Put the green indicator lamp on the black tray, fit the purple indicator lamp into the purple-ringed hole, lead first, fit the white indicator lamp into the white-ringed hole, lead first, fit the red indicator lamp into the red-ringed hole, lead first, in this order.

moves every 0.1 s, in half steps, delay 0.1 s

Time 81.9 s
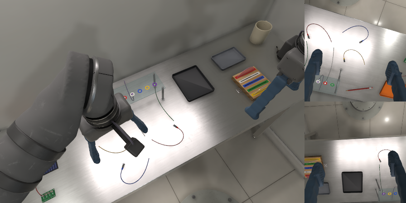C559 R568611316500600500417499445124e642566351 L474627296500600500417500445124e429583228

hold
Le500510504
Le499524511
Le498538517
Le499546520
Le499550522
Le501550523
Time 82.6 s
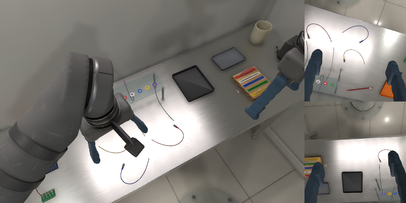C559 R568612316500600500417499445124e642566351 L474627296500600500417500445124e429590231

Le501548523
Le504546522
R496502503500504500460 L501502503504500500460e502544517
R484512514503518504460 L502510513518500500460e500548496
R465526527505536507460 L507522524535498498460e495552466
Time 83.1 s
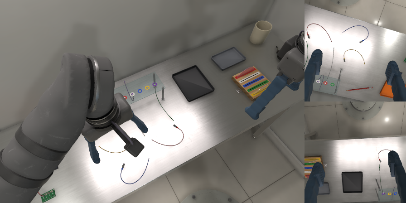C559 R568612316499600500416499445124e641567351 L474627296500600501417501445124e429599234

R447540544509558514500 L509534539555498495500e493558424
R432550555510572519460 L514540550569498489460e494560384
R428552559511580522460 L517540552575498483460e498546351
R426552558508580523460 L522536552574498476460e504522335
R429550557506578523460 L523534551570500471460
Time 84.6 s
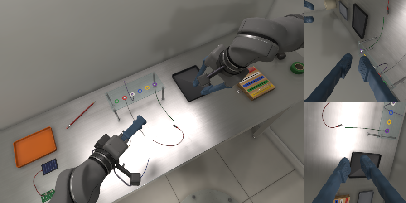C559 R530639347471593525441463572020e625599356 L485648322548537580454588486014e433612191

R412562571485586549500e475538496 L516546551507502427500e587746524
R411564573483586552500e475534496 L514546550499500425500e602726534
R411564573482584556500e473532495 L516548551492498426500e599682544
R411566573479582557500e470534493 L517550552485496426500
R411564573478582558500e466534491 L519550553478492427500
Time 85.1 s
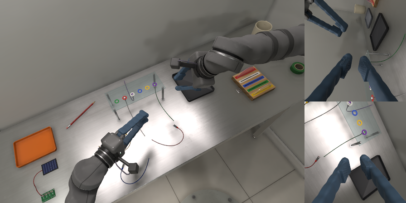C559 R513651361460585535502462593020e620606355 L487657332559510580499599488014e449652197

R411562570475578559500e462536491 L519552553471488426500
R413562569474576561500e459536487 L518552555467482426500
R421554562476564558500e463532489 L516552556463478426500
R436546552479552548500e467528489 L516554556461472425500
R456530536484536534500e477520492 L514556555459466424500
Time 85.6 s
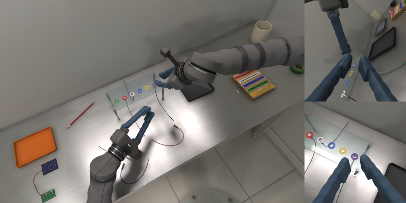C559 R497663374450574545557489582020e612612353 L491666342553497585548583472014e459664204

R475516521491520520500 L514556555457460423500
L512556554459454424500
L511554556459450424500
L509556555463444426500
L509554552466442428500
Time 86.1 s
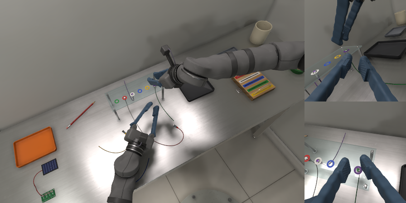C559 R493666377447571547567500575020e610613352 L493677353528501596588540474014e462668209

L509552543470446437500e544536549
L507544533477454449500e557542542
L506532523482466466500
L505520512490480481500
hold
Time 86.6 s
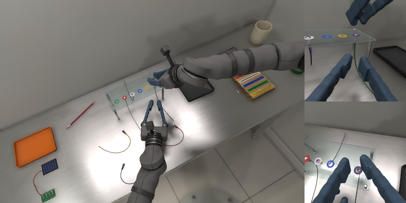C559 R493666377447571547567500575020e610613352 L495685361499512599600502501014e471674217

hold
hold
hold
R499512502 L498500524
R499524502 L497500548
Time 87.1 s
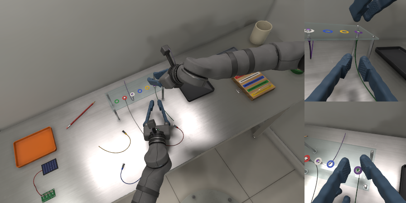C559 R493666377447571547567500575020e610614352 L495686361497514599600500503014e471675217

R499534502 L496500571
R497534501 L496502580
R497524501 L497502578
L496502571
L499500549
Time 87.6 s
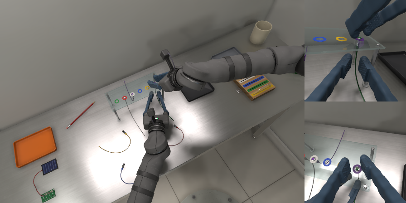C559 R492672378447571547567500575020e610617352 L494686375497514599600500503014e473675230

R500502500 L499500527
hold
L498500504500498500500
hold
L500500500500498500486
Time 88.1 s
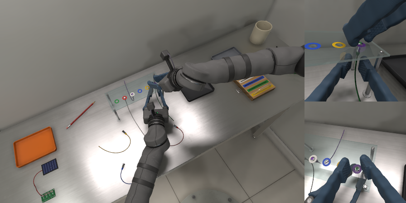C559 R492672378447571547567500575020e610617352 L494686379496514599600500504014e474674234

hold
hold
hold
hold
hold
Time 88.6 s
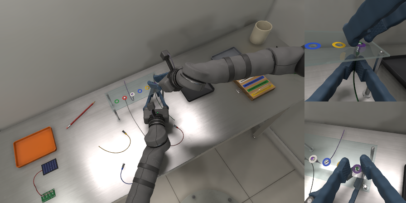C559 R492672378447571547567500575020e610617352 L494686379496514599600500504000e474675234

L500498500
L500494500
L500488500
L500486500
L500486500
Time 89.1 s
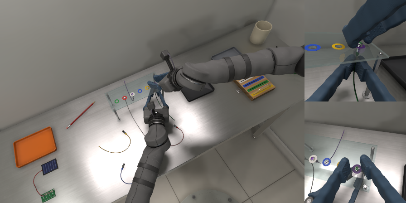C559 R492672378447571547567500575020e610617352 L494685379496514599600500504000e473674234

hold
hold
hold
R500500500500500500480 L500498500
hold
hold
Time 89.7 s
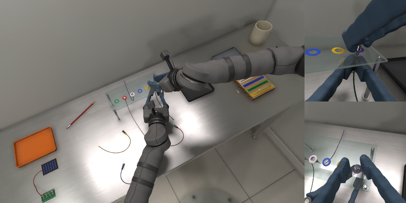C559 R492672378447571547567500575020e610617352 L494684379496514599600500504000e473674234

hold
hold
hold
L500500500500500500514
hold
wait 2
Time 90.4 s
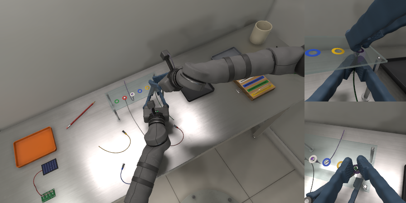C559 R492672378447571547567500575008e610617352 L494684379496514599600500504000e472673234

hold
hold
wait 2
R500492500 L501500478
R500484500 L501500455
R500470500 L501500430
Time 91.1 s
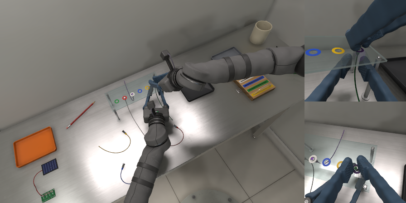C559 R492671378447571547567500575008e610617352 L494684376496514599600500504014e472674232

R500458500 L502500420
R498444504 L498498415500498500500
R497430505 L491494414500494500500e501506417
R493418512 L474484413498482499500
R491414518 L453476409497468501500
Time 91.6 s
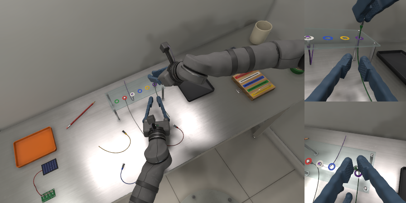C559 R492661379447571547567500575008e610611353 L493683361493515599600500507014e470674217

R485410528 L441468407496458500500
R481408535 L433466408496454500500
R477410542 L440470421498458499500
R474408549 L450476437498466499500
R470414557 L467484460
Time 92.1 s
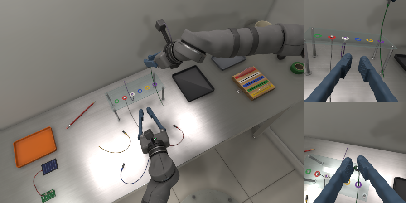C559 R488643385447571547567500575008e606601353 L482677344469517593595500532014e477677204

R467418562 L480492478
R467424562502500501500 L491498491500494500500
R474430561
R487438554501500494500
R505450546501500485500
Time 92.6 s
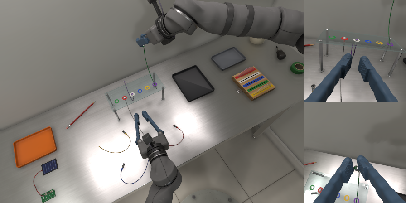C559 R483629397448571547566500575008e599593351 L480676342464517592593500537014e479678203

R528464533501498473500 L500500500
R551480523500498462500
R575496513500496448500
R594508507501496439500
R606518502500494432500
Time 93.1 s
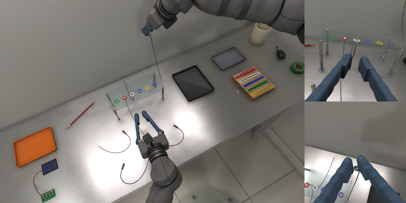C559 R493625401466582547562483576008e594582348 L480676342464517592593500537014e479678203

R614524502499494429500
R613530501497496428500
R608538501498496431500
R596550499499496438500
R583560501500496448500
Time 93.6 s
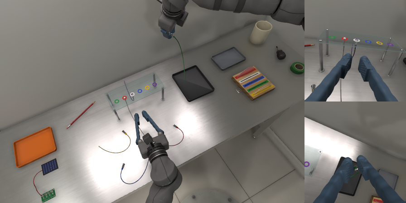C559 R513631402503589546546458578008e590574344 L480676342464517592593500537014e479678203

R564572500499498459500
R547578500500500470500
R530576500500500482500
R518568500
R509552500
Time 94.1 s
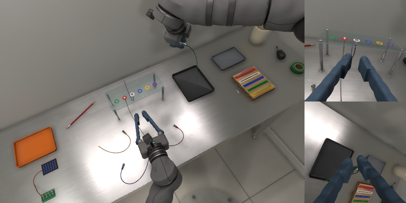C559 R522645402520587546536450579008e587579344 L480676342464517592593500537014e479678203

R504538500
hold
hold
hold
hold
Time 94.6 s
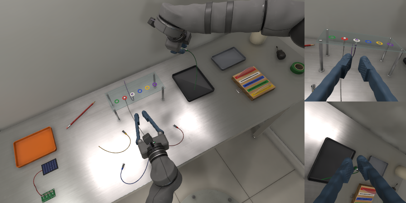C559 R523650402520586546536450579008e588581344 L480676342464517592593500537014e479678203

hold
R499528502498500499500
R502556505
R511590508
R524610510
R539622512
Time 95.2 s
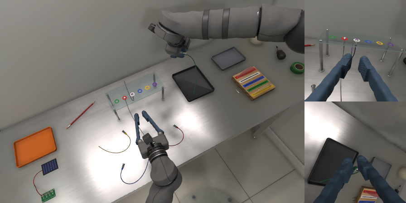C559 R524661403521587545536450579008e587587345 L480676342464517592593500537014e479678203

R549626510
R553624510500498500500
R550618508
R539604507
R527590505
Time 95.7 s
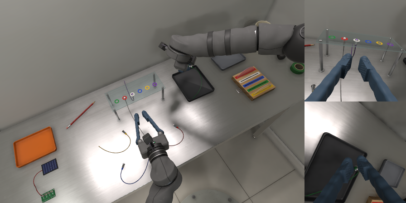C559 R533684405521587545535450579008e594600349 L480676342464517592593500537014e479678203

R515574501
R508562502500500500510
R503544499500500500508
hold
R500510500
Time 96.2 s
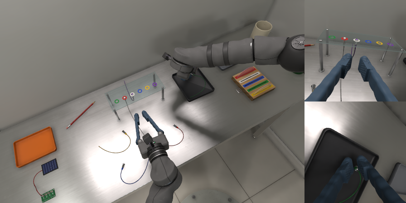C559 R535695405521587545535450579013e594607348 L480676342464517592593500537014e479678203

hold
hold
hold
hold
hold
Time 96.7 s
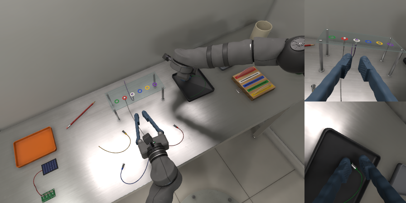C559 R535696405521587545535450579016e594607348 L480676342464517592593500537014e479678203

hold
hold
hold
hold
hold
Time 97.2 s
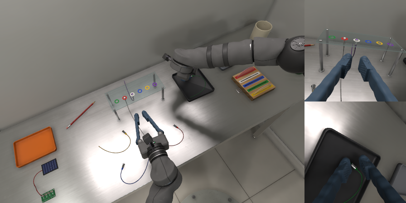C559 R535696405521587545535450579016e594607348 L480676342464517592593500537014e479678203

hold
R495476497499500506504e518490509 L496516516502500501500
R488450493500500513500 L488532535
R481414490499498522500 L482550556504498502500
R474390486498498529500 L475556568505498503500
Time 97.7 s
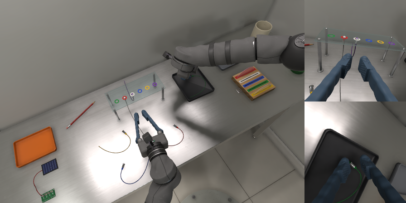C559 R534690404516588545538452579020e598604350 L478680346463516592593500537014e480679206

R466378482497496532500 L472548574
R459378476495498536500 L471532575
R441396466496496537500 L469516574
R426420456495496538500 L470508573
R406452443495496538500 L472504569
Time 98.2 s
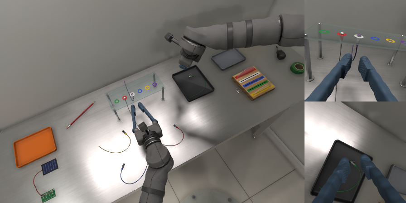C559 R525669399494590544545463581020e609594354 L473686360463514592593500538014e482680218

R390474435496496541500 L475502559
R378492426496496541500 L483500541
R371500422496496541500
R371502422496496541500 L497498510
R371504420496496541500
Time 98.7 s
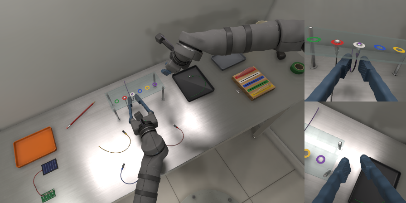C559 R502666386470586541551478583020e604600353 L470686368463514592593500538014e480679225

R371504420496496541500
R371504420496496541500
R375502424496496541500
R382502428497496539500
R407508441498498533500
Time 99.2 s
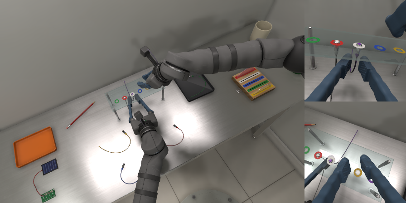C559 R478666371448577538553494585020e595611348 L470686368463514592593500538014e480679226

R432518457498498524500
R461528475
R480536487
R491528495
hold
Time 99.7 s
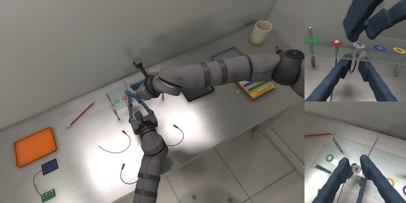C559 R469671366440571537553500585020e591618345 L470686368463514592593500538014e480679226

hold
hold
R500502500
L500500500500500500486
hold
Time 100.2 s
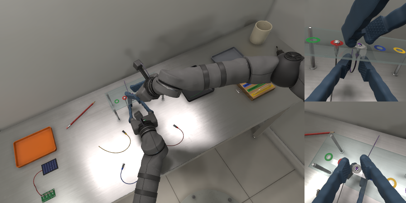C559 R469672366440571537553500585020e591619345 L470686368463514592593500538014e480679226

hold
hold
hold
hold
L500498500
L500492500
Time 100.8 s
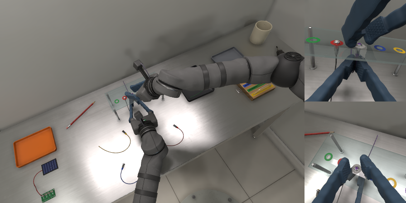C559 R469672366440571537553500585020e591619345 L470686368463514592593500538000e480679226

L500488500
L500484500
hold
L500490500
hold
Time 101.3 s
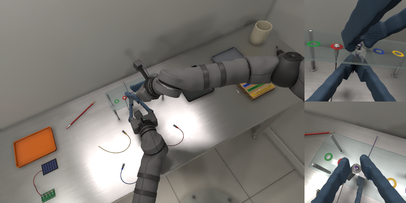C559 R469672366440571537553500585020e591619345 L470684368463514592593500538000e480679226

hold
R500500500500500500480
hold
hold
hold
hold
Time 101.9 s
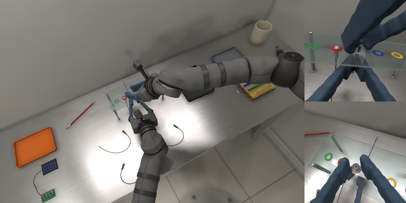C559 R469672366440571537553500585011e591619345 L470684368463514592593500538000e479679226

hold
L500502500500500500514
hold
hold
L500500500
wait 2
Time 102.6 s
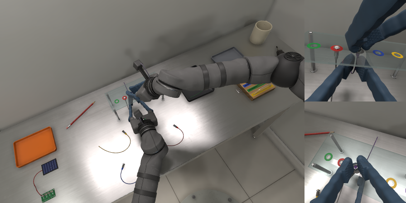C559 R469672366440571537553500585007e591619345 L470684368463514592593500538014e479679226

hold
hold
R500492500 L510500478e510506478
R500484500 L519500456
R500470500 L527500433
R501458498 L532500422
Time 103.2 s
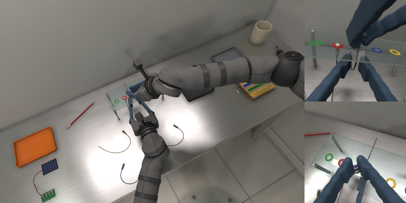C559 R469670366440571537553500585007e591618345 L472684363463514592593500538014e481680221

R501442498 L538498425
R504430493 L549494433
R507420488 L572486459500500500500
R510414481 L595478483498500499500
R514410474 L614472502496500498500
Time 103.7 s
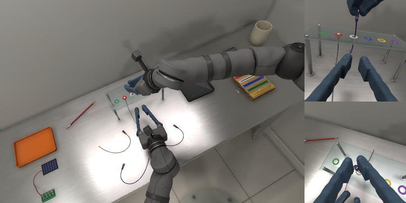C559 R470657364440571537553500585007e592610347 L483682352463515592593500537014e485682212

R517410464500500500500 L620468514
R521410457 L608470514496500498500
R525412450 L587474515
R528416443 L556484509
R531420437
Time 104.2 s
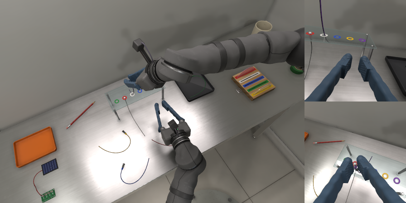C559 R474640356440570537553500585007e595599349 L502677354463517591593500538014e498686218

R532424436
R534428441
R537434452
R543444466
R549454485
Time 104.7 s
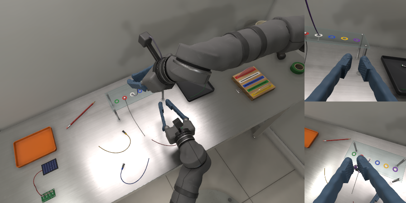C559 R481626345440570537553500585007e598589350 L503677354463517591593500538014e499686218

R554466504
R560476523
R565488535
R568496543
R569500546
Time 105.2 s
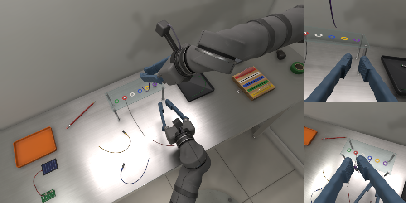C559 R492622349440570537553500585007e609587353 L503677354463517591593500537014e499686218

R562502542
R552502534
R539502525
R528500520
hold
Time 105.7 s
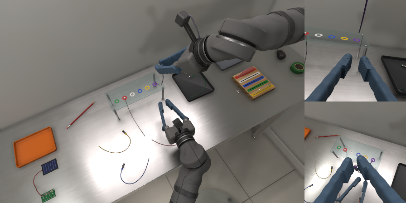C559 R502622355440571537553500585007e620588355 L503677354463517591593500537014e499686218

hold
hold
R502500501
hold
hold
R498502499
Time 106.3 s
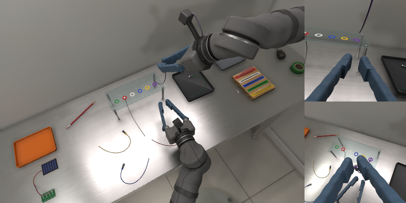C559 R503622356440571537553500585007e621588356 L503677354463517591593500538014e499686218

R497504501
R496506500
R495508502
hold
R496506500
